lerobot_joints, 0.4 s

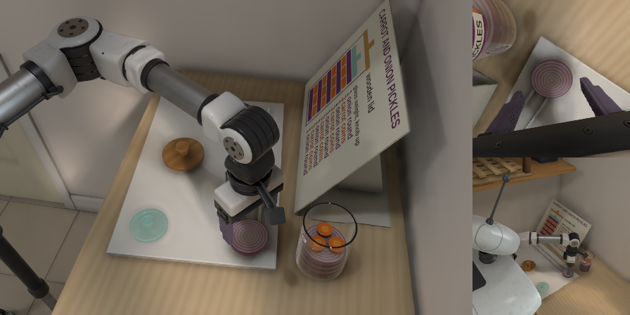R joints -69 96 89 103 85 90 9, 721 153 76, 1 0 -100, -68 -74 -1, 85. Torso joints 600. Base. Camera 765 -260 717, -11 66 -75, 99 15 -1
{"j1.pos": -69.3, "j2.pos": 95.6, "j3.pos": 88.8, "j4.pos": 103.0, "j5.pos": 84.8, "j6.pos": 89.6, "j7.pos": 8.9, "grip.pos": 77, "t1.pos": 599.8, "forward.pos": 0.0, "left.pos": 0.0, "turn_left.pos": 0.0}

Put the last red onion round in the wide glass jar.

{"j1.pos": -69.3, "j2.pos": 94.0, "j3.pos": 90.9, "j4.pos": 103.3, "j5.pos": 86.9, "j6.pos": 87.9, "j7.pos": 8.8, "grip.pos": 82, "t1.pos": 599.8, "forward.pos": 0.0, "left.pos": 0.0, "turn_left.pos": 0.0}
